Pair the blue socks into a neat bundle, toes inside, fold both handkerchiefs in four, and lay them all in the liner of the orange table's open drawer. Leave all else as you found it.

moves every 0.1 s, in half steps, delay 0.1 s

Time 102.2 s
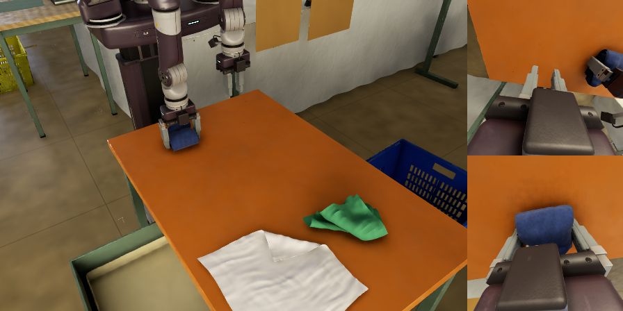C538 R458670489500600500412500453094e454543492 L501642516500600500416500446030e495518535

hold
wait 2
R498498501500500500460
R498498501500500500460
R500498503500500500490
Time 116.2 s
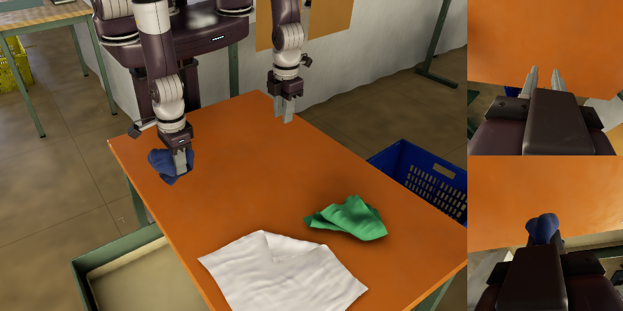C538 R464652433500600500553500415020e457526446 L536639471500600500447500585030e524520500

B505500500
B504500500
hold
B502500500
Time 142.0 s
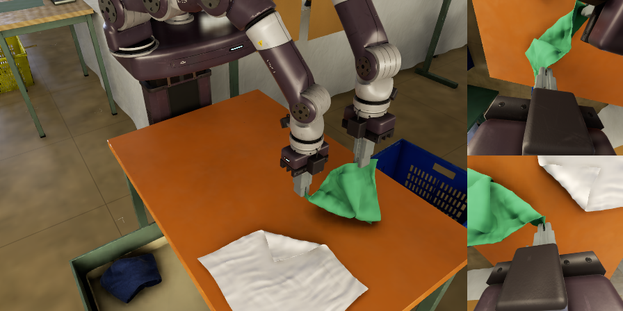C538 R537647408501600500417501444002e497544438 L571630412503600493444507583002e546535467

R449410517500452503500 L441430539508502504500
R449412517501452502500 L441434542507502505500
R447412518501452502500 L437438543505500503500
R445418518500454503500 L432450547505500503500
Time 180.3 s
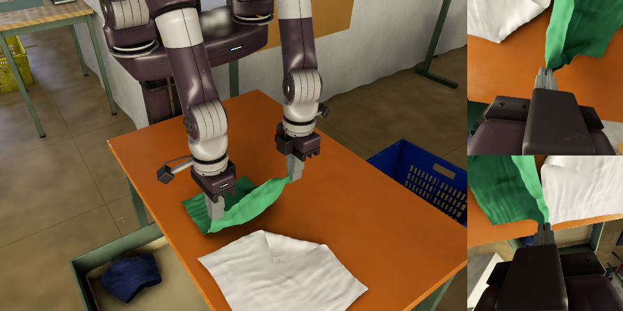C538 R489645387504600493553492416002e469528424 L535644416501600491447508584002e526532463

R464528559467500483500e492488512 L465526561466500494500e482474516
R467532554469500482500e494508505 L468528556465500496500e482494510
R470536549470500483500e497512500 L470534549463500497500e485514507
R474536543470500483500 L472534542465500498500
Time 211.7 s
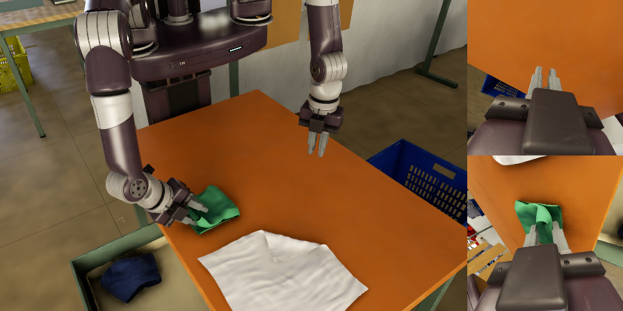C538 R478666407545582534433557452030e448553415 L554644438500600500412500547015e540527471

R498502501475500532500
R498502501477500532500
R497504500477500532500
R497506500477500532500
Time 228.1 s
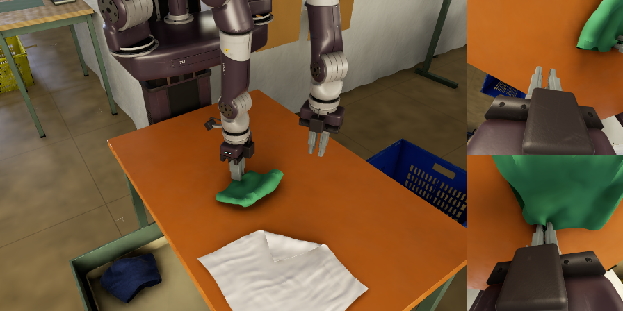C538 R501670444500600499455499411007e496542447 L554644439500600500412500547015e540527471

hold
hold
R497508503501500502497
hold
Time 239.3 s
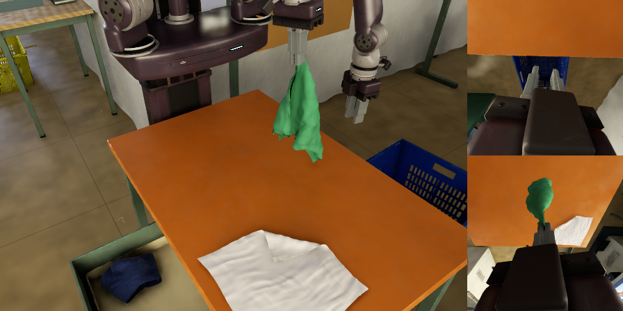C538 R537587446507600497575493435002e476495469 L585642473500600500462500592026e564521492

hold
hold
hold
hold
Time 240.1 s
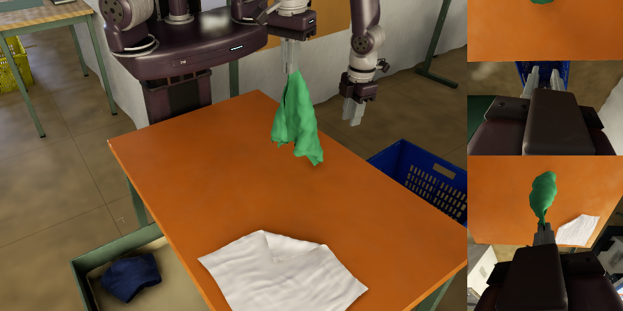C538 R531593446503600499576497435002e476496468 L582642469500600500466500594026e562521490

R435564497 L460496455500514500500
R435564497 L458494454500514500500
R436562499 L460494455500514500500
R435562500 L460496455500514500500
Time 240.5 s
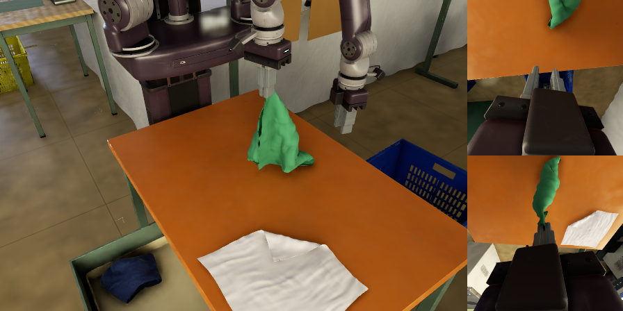C538 R518608445500600500576500434002e477497465 L574641459500600500476500597026e555521484

R433562499 L458498454498514501500
R434560496 L455498457498514501500
R433558499 L453500463498512501500
R433560499 L450502469500510500500
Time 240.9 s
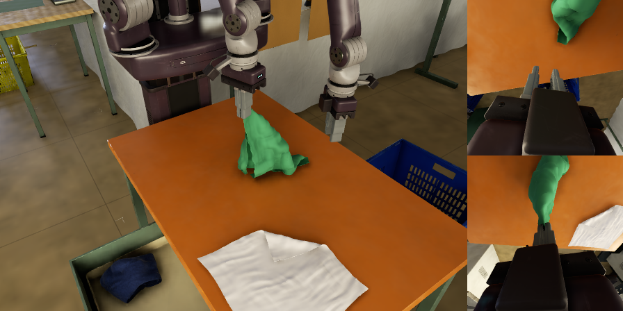C538 R503622444500600500576500434002e478501459 L564641449500600500487500599026e547523477

R433560499 L447504471500510500500
R432560497 L444506474500510500500
R433560499 L444508477498510501500
R435560497500504500500 L445508478498510501500
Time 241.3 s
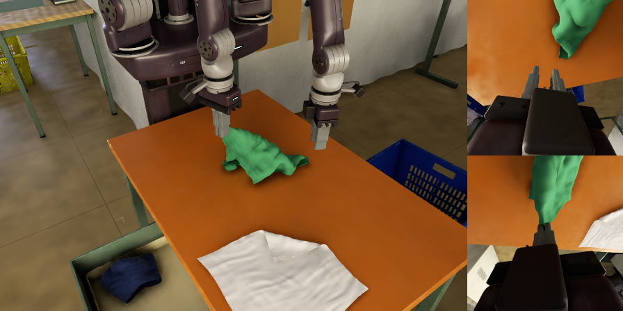C538 R491634444500600500576500434002e480506452 L554643444500600501493499600026e542524474

R433560499500506500500 L445508478498508501500
R433560499498506501500 L445506478500508500500
R435560497498508501500 L448506479500508500500
R438558498498510501500 L452506480498508501500
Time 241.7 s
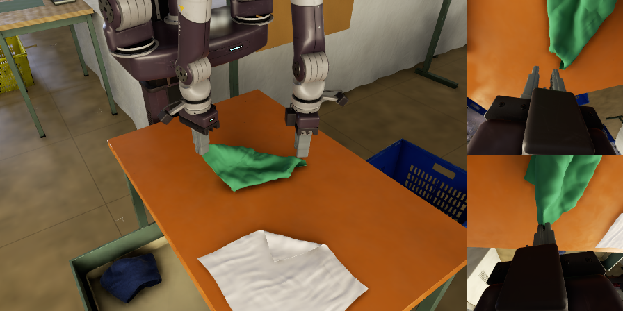C538 R477647443500600500573500432002e481518440 L542645439500600501500499600026e534525470

R446550498498510501500 L460506484498508501500
R460538500498510501500 L470504489
R477520501 L483500496500502500500
hold
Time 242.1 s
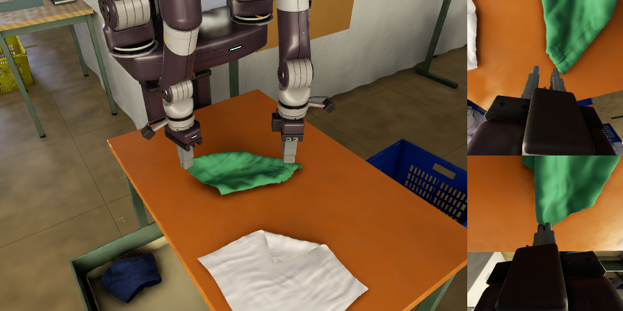C538 R467657443500600500568500426002e477531429 L535646435500600500504500600026e528527468

hold
hold
hold
hold
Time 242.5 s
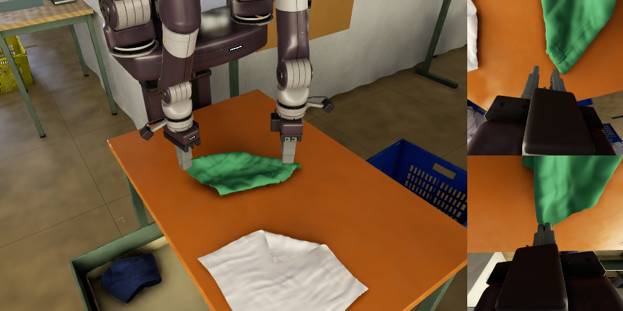C538 R466657443500600500568500426002e477532429 L535646435500600500504500600026e528527468

L503498503
R501498502
hold
hold
hold
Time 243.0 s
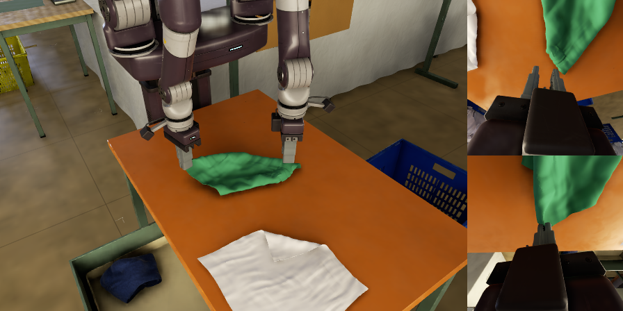C538 R467657443500600500568500426002e477532429 L535646435500600500504500600026e528527468

R499502493500520500500 L490498513500490500500
R497506484500540500500 L483498523500480500500
R497506481500550500500 L479498528500476500500
R497506481499550498500 L479500528500474500500
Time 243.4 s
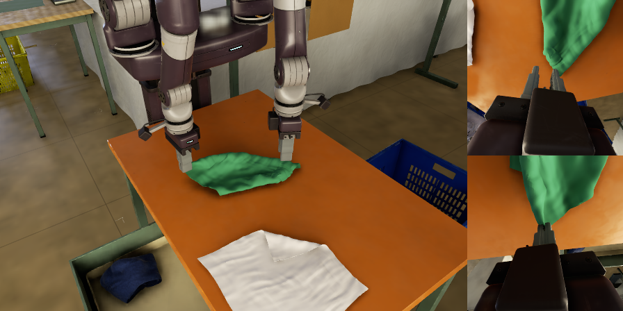C538 R466658441500600500553500415002e476533427 L533646438500600500495500600026e527526468

R497508481499550498500 L478498527500474500500
R497512481500548500500 L479498528500474500500
R499514480500548500500 L479498528500474500500
R499514480500548500500 L479500528500476500500
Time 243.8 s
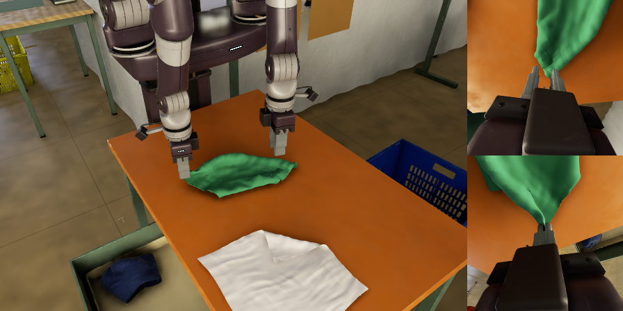C538 R466661436500600500515500401002e473535424 L528646444500600500474500596026e524524470

R499512480500550500500 L479498528500474500500
R500512482500550500500 L479498528500474500500
R499514480500550500500 L479498525500476500500
R499518480500548500500 L479500525501478502500
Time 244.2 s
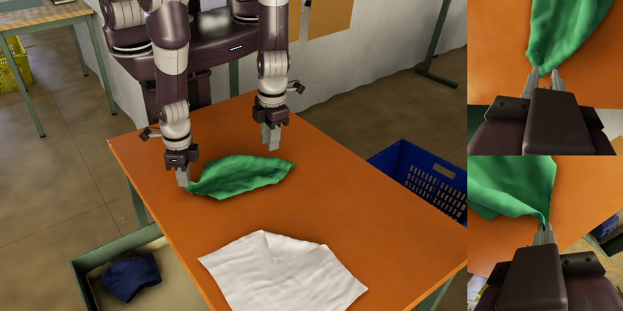C538 R466664432500600500483500401002e471537422 L524646449500600499458501591026e521522471

R500520479500548500500 L484500524501480502500
R502518480497544500500 L489498518500484500500
R501510489497528500500
hold
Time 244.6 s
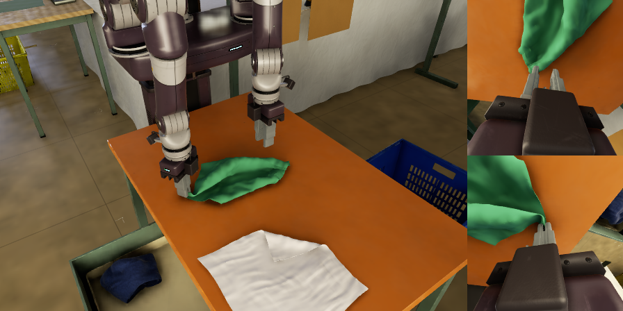C538 R466668427500600500451500413002e470541420 L521646453500600500447500585026e519521471

R500498503500500500500 L500498503
hold
R501498502500500500528 L500500503500500500504
hold
hold
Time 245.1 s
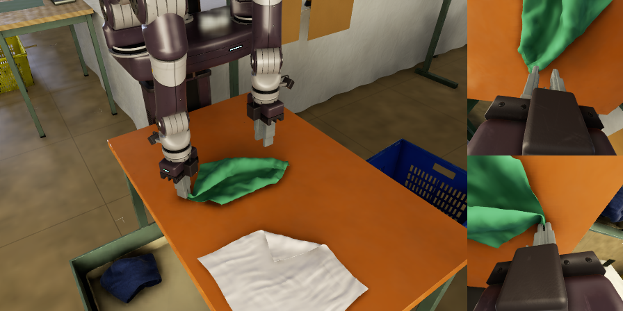C538 R466668427500600500450500413007e470541420 L521646453500600500447500585026e519521471

hold
R500494503 L498498501500498500500
R500468503500498500500 L487500506500492500500
R500444503500492500500 L475504511500484500500
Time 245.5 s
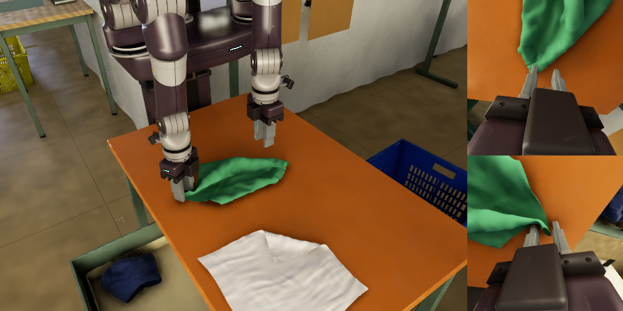C538 R466668427500600500450500413030e470541420 L521646453500600500446500584030e519521471

R501442502500474500500 L465506514500478500500
R501458502500454500500 L458508515500474500500
R503476500500444500500 L455508515500472500500
R504488502501442502500 L455510515498470501500
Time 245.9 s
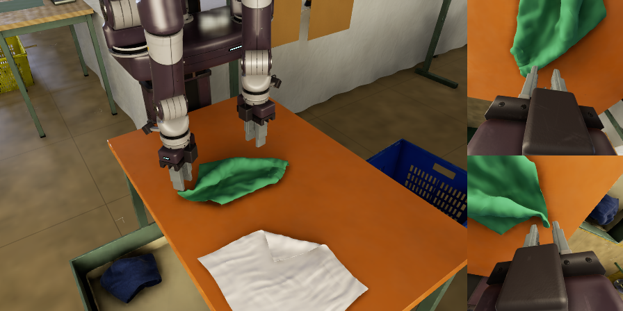C538 R466658427500600500467500406030e468530423 L514647455500600500434500575030e513522471

R504496502501442502500 L453510516498470501500
R504500502500442500500 L452510517500470500500
R504500502500442500500 L452508517500470500500
R504500502498442501500 L453508516500470500500
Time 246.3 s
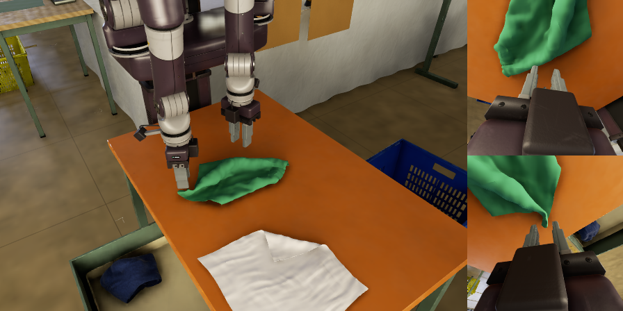C538 R467657427500600500509501400030e468529424 L504650458500600500419500559030e505524471

R504500502497442500500 L453510513500474500500
R504502502499442498500 L455512512500480500500
R504502499500440500500 L459512511500486500500
R503500500500442500500 L467512510500492500500
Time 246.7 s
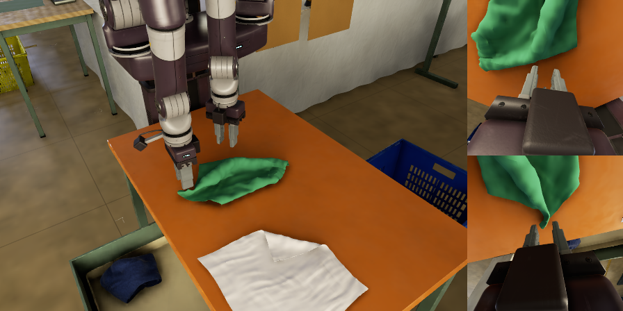C538 R468657427500600500550500413030e469530424 L494653461500600500409500542030e496526471

R504500502500442500500 L474512506500496500500
R504500502498446501500 L478510505
R504500502498466501500
R503498503500488500500
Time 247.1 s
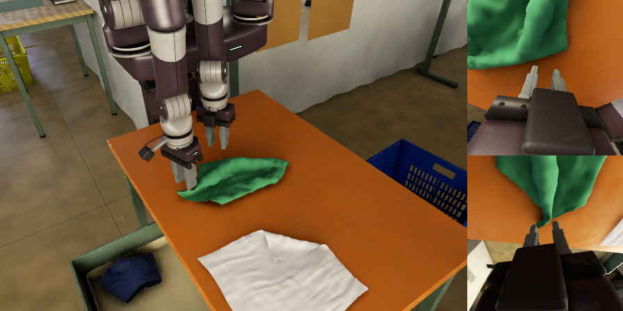C538 R469658426500600500581500441030e469530424 L488656463500600500408500538030e490529471

hold
hold
L500498503
hold
hold
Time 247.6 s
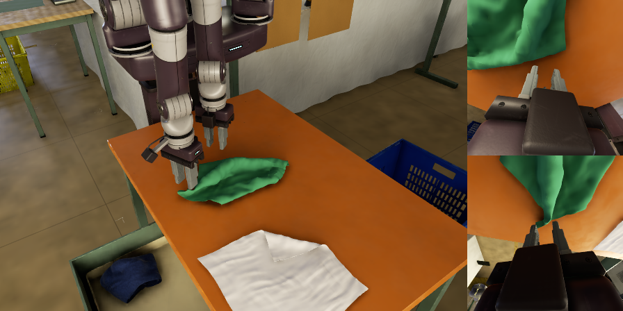C538 R469658426500600500584500446030e469530424 L488656463500600500408500539030e490529471

R500498503
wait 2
R494486484500506500500 L491500492500498500504
R489474465500512500500 L481500484500496500500
R486468452500518500500 L475498479500494500500
R484468448500518500500 L475498479499494498500
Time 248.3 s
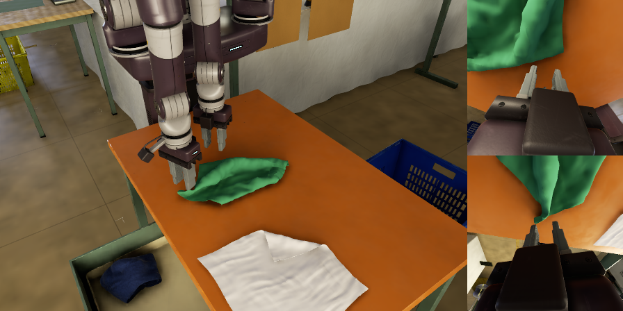C538 R468655423500600500582500442030e466528424 L486656461500600500407500537034e489530471

R487470453498516501500 L477498483499496498500
R492474465500512500500 L483498486499496498500
R496484483500508500500 L491498492
hold
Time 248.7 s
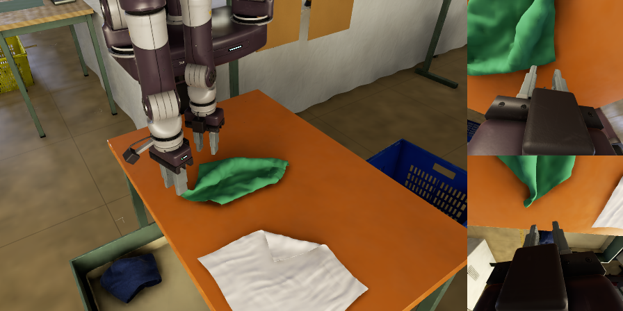C538 R465649413500600500574500433030e460523423 L481656457500600500406500534034e486530470

hold
hold
R473496486500502500500 L497492490498476501500
R441492471498504501500 L493486480500452500500
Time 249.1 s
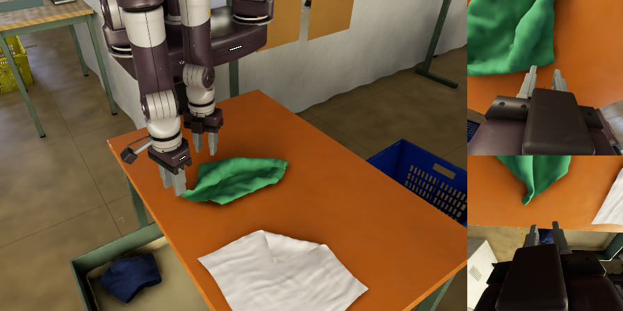C538 R465649412500600500573500432030e460522423 L481656457500600500406500534034e485530470

R420488458498506501500 L490486472500442500500
R410488453500508500500 L490488472500440500500
R407486453500508500500 L488490471500440500500
R412486454498506501500 L488492468500440500500
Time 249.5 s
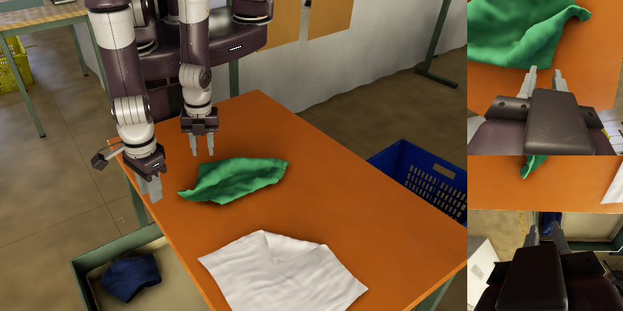C538 R447647403500600500570500428030e442522419 L478653450500600500401500490034e486530470

R425488464498506501500 L487494469498442501500
R441490471 L486496468498442501500
R467494486 L484498466500442500500
L483500462500442500500
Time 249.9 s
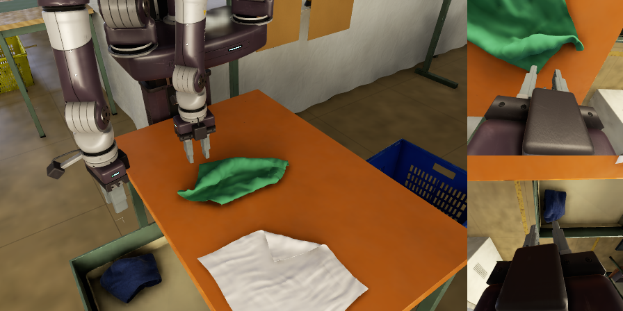C538 R434645396501600500568500426030e434522419 L476652444500600500411500454034e486531469

L480504461500440500500
R501498502 L479506460498440501500
L478508461498442501500
L479506463500446500500
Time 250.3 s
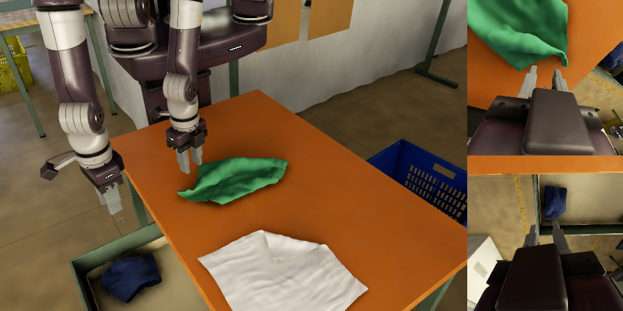C538 R433645395500600500567500426030e433522419 L472653435500600500439500421034e485536467

L488502476499466498500
hold
hold
hold
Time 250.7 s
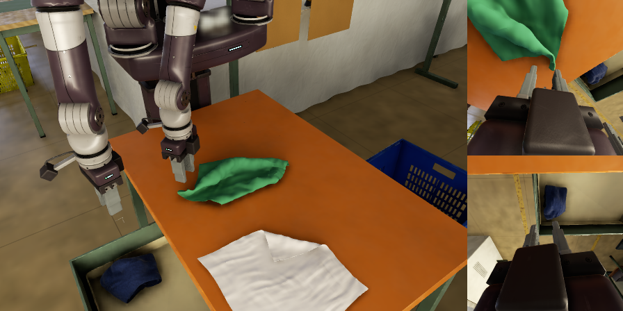C538 R432645395500600500568500426030e433522418 L469655430501600500462501408034e484540466

hold
L492516496498486501496
L485534489498474501500
L483542486500472500500
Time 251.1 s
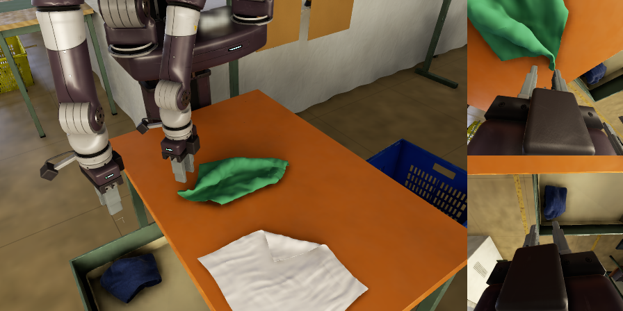C538 R433645395500600500568500426030e433522418 L468657429500600500468500405030e483544466

L485538489500476500500
L490534495500484500500
L496532498498492501500
L500524503
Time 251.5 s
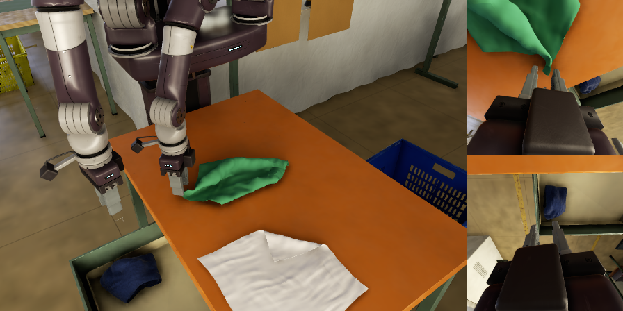C538 R432645395500600500568500426030e433522419 L465664426501600501482501402030e482551465

L503516503
L501506502
hold
L500500503
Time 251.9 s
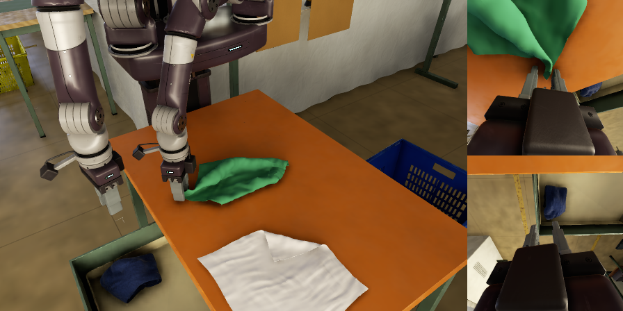C538 R433645395500600500568500426030e433522419 L465668426500600500483500402030e481555464

hold
L500498503500500500495
hold
L501498502500500500495
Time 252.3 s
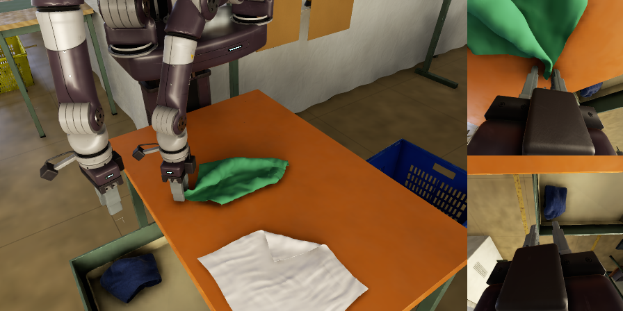C538 R433645395500600500568500426030e433522419 L465669426500600500483500402025e481555464

hold
L500498503500500500495
hold
L500498503500500500495
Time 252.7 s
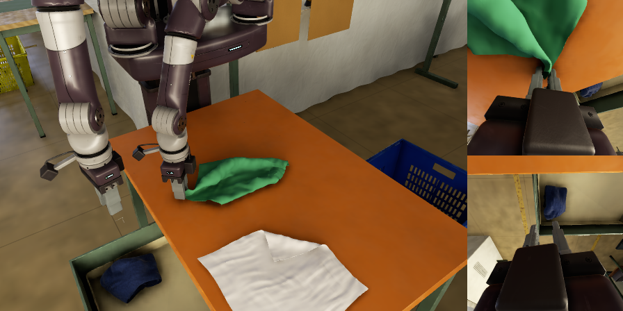C538 R433645395500600500568500426030e433522419 L465669426500600500483500402015e481555464

hold
L501498502500500500497
hold
L501498502498500501497
